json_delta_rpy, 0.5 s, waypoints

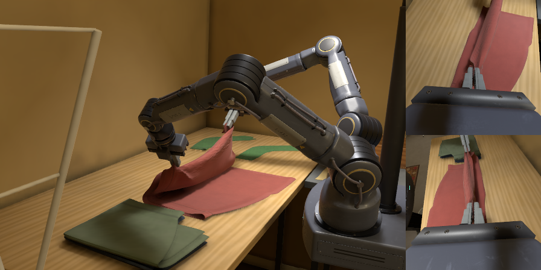R 512 -241 189, 16 73 -67, 98 -21 0, 4. L 567 86 129, 2 -65 -76, -100 -4 0, 4. Base. Camera 50 1183 507, 36 -91 -23, -93 -37 3

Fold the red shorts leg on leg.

{"right": {"position": {"x": -30.5, "y": 0.6, "z": -15.8}, "rotation": {"roll": 0.1, "pitch": 0.0, "yaw": 12.5}, "grip": 0.00}, "left": {"position": {"x": -17.8, "y": 2.7, "z": -11.2}, "rotation": {"roll": 0.9, "pitch": -0.3, "yaw": -12.9}, "grip": 0.00}}
